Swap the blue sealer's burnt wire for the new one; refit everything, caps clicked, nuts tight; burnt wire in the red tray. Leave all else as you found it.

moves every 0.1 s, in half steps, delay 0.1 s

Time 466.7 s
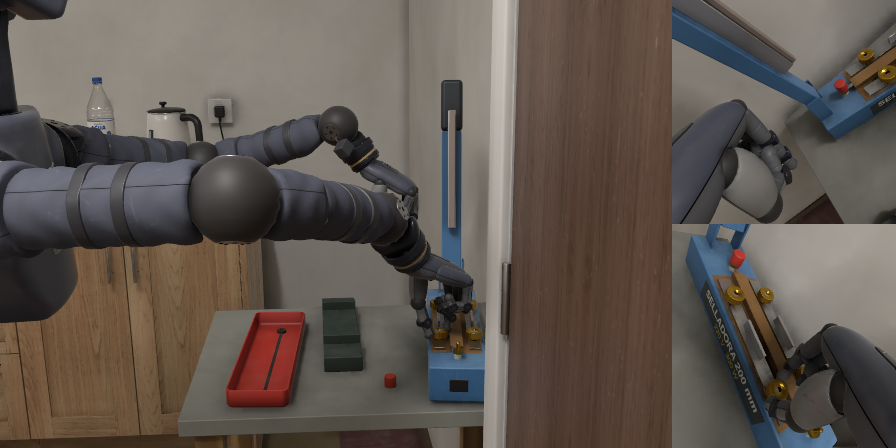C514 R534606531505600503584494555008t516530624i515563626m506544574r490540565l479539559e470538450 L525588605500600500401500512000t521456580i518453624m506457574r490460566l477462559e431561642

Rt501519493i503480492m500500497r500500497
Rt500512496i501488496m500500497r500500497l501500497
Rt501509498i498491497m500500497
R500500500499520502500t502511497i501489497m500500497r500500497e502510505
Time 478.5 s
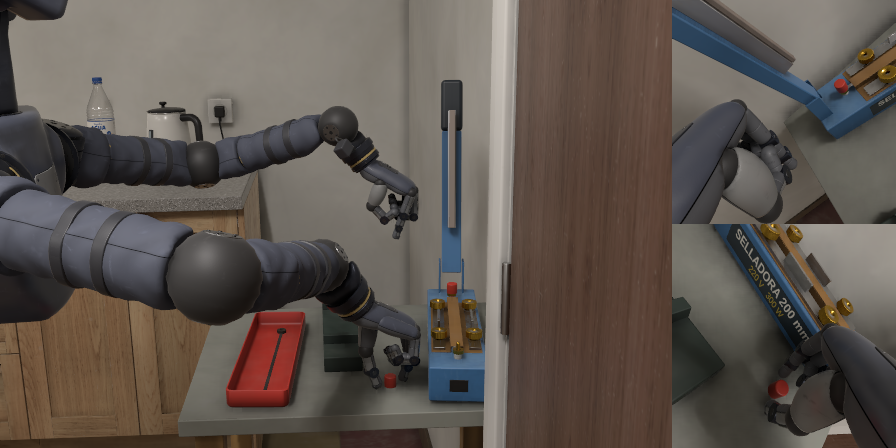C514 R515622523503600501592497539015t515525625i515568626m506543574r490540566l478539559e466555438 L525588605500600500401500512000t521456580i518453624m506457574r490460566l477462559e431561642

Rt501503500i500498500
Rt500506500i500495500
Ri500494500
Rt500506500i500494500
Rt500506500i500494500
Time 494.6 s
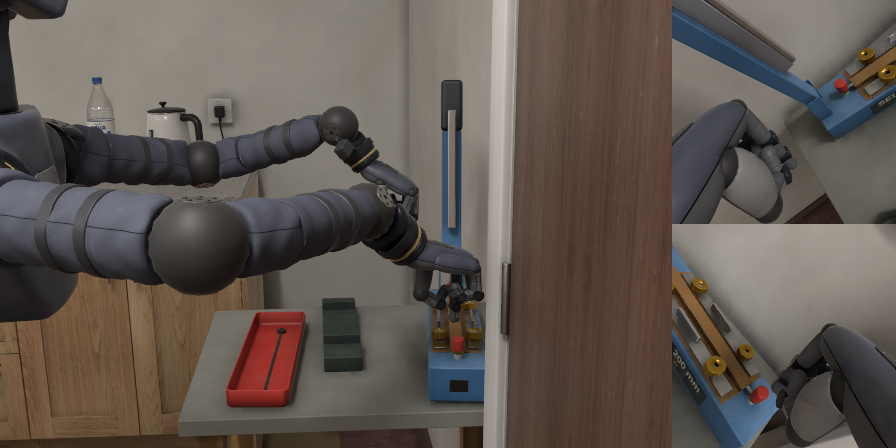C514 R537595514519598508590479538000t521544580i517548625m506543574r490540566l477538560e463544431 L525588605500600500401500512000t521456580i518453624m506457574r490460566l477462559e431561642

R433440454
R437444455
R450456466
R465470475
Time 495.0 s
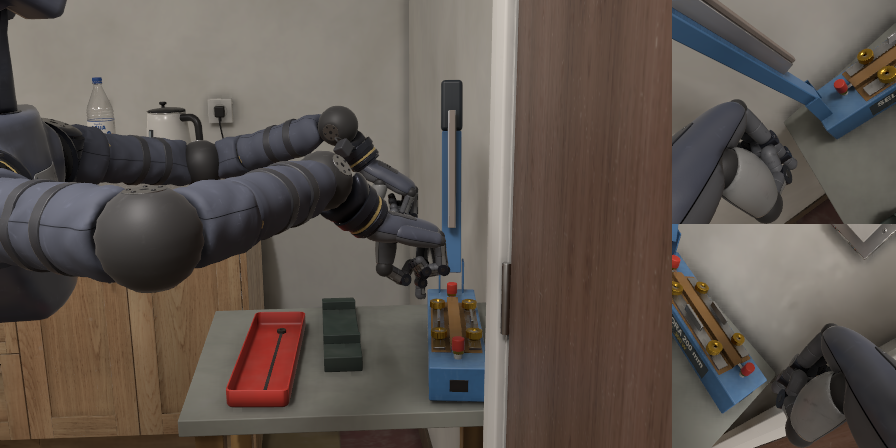C514 R523581503520598508590479538000t521544580i517548625m506543574r490540566l477538560e454539418 L524588605500600500401500512000t521456580i518453624m506457574r490460566l477462559e431561642

R482484487
hold
hold
hold
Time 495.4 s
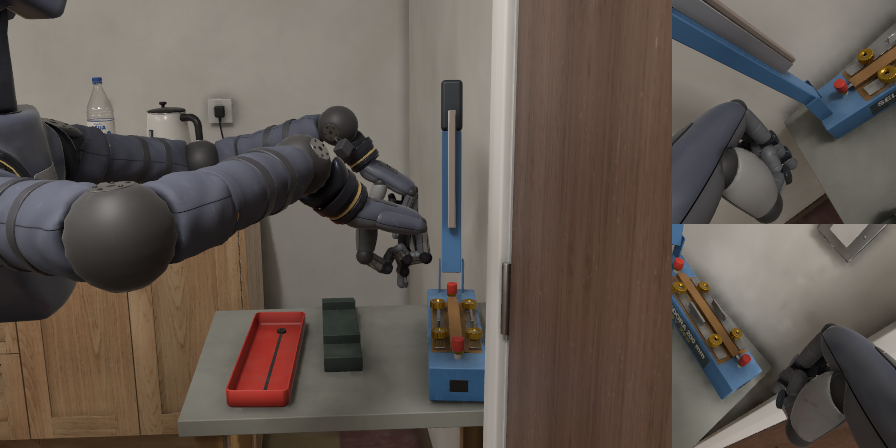C514 R518577500519598508590479538000t521544580i517548625m506543574r490540566l477538560e450538414 L525588605500600500401500512000t521456580i518453624m506457574r490460566l477462559e431561642

Rt500500502i500503501m500500501
R498500499t499498517i499517504m500501511r500499505l501500501
Rt497481538i500533504m499510532r499501525l501498514
Rt495458541i502550500m498538547r498528550l499511539
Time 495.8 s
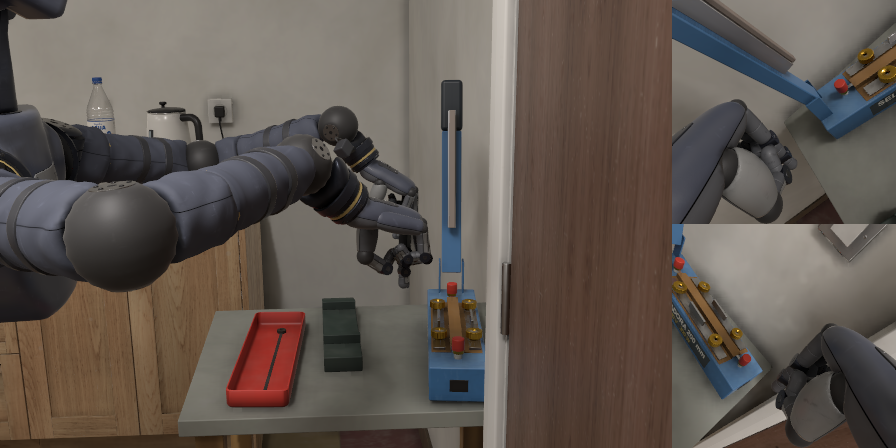C514 R518577500519598508590479538000t521544584i517552626m506543577r490540567l478538560e450538414 L525588605500600500401500512000t521456580i518453624m506457574r490460566l477462559e431561642

Rt495447526i504539498m498559539r498556550l494543547
Rt497461508i504528496m499553520r499558530l493565529
Rt499480498i503513496m500528502r499543506l496555505
Rt500493498i501506498m500511499r500520498l500524495
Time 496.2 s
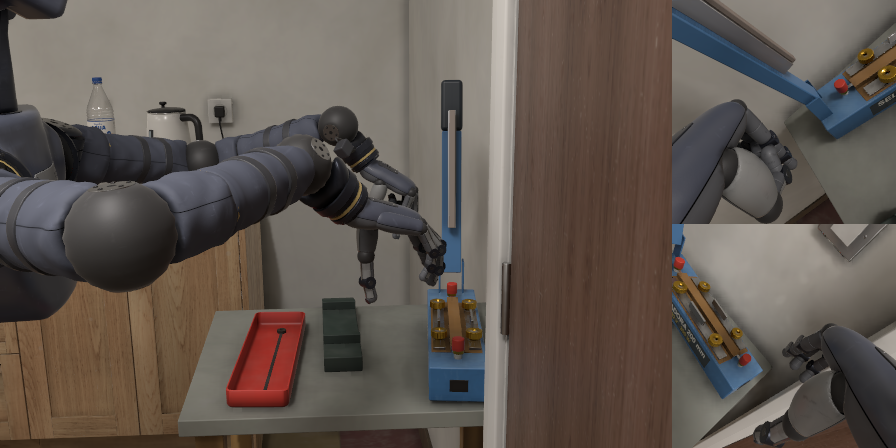C514 R518577500519598508590479538088t515495625i520600626m504596626r488586624l473574610e450538414 L525588605500600500401500512000t521456580i518453624m506457574r490460566l477462559e431561642

Rl501509496
Rr500504499l500504498
hold
Rl499502499
Lt500500502i499496501m500500501
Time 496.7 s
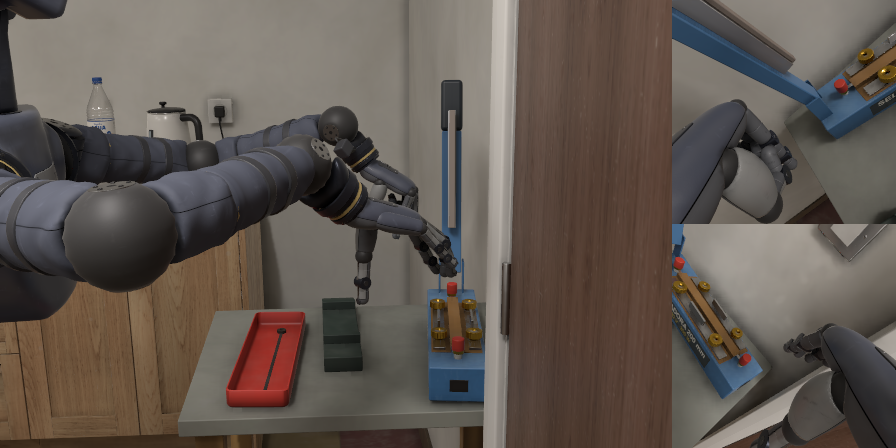C514 R518577500519598508590479538096t515488623i521603625m504606625r488607621l472603603e450538414 L525588605500600500401500512000t521456580i518453624m506457574r490460566l477462559e431561642

Lt499502518i498482504m500499512r500501505l500500501
Lt497519538i498462504m499490531r499499524l501503514
Lt495542542i501451501m498461547r498473550l499489539
Lt495553526i504457497m498441538r498445550l495457547
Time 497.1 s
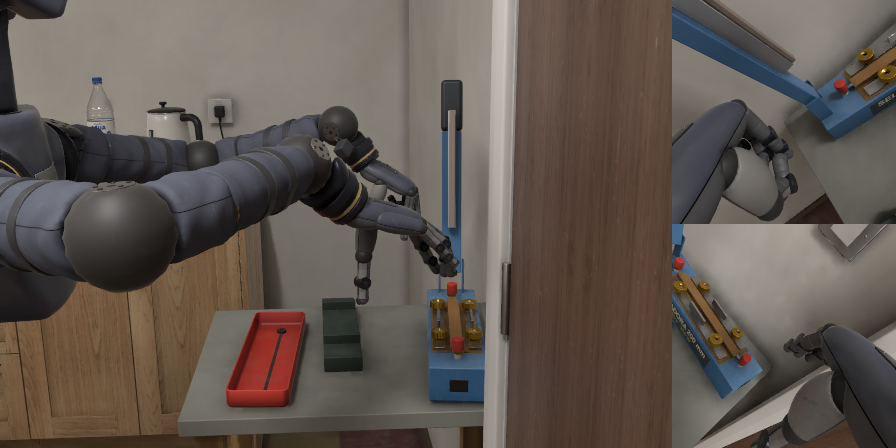C514 R518577500519598508590479538096t515488623i521603625m504606625r488607621l471605602e450538414 L525588605500600500401500512006t519463607i516430629m505453596r489462581l478464567e431561642

Lt497539507i504473495m499447519r498436530l494434528
Lt499521497i503488496m500473502r499460507l496448507
Lt500507498m500489499r500482498l499471494
Lm500496500r500492499l500490496
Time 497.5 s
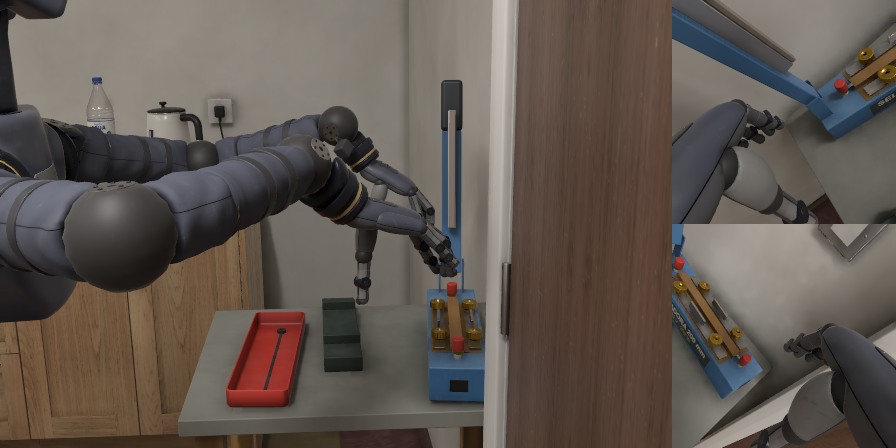C514 R518577500519598508590479538096t515488623i521604625m504606625r488607621l471605602e450538414 L525588605500600500401500512096t515510623i520398625m504397625r487399623l472403606e431561642

Li501496499l500495497
hold
hold
hold
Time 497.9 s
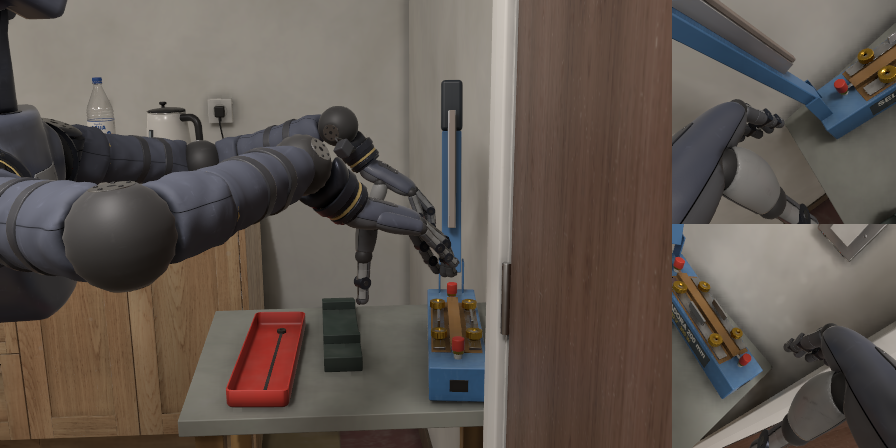C514 R518577500519598508590479538096t515488623i521604625m504606625r488607621l471605602e450538414 L525588605500600500401500512096t515512623i521395625m504393625r487393622l472396602e431561642

hold
hold
hold
hold
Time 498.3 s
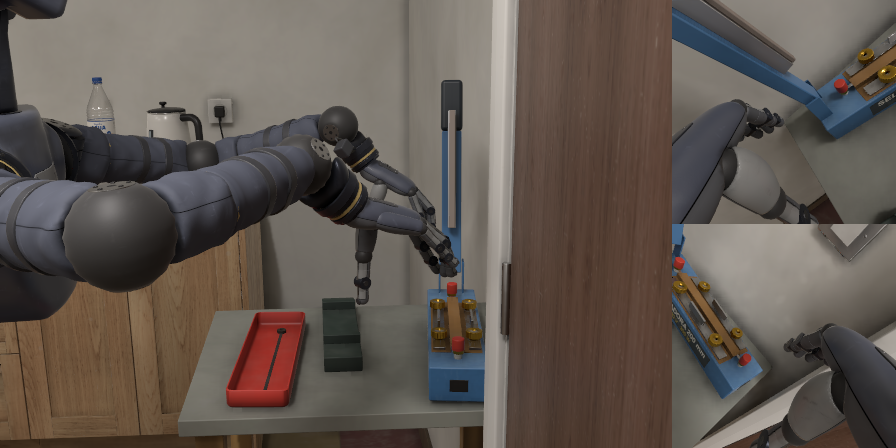C514 R518577500519598508590479538096t515488623i521604625m504606625r488607621l471605602e450538414 L525588605500600500401500512096t515512623i521395624m504393625r487393622l472396602e431561642

hold
hold
hold
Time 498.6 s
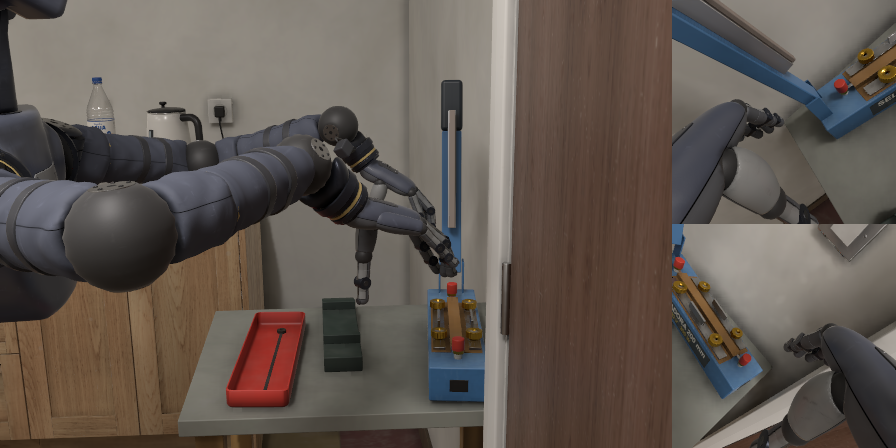C514 R518577500519598508590479538096t515488623i521604625m504606625r488607621l471605602e450538414 L525588605500600500401500512096t515512623i521395624m504393625r487393622l472396602e431561642

hold
hold
hold
hold
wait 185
done
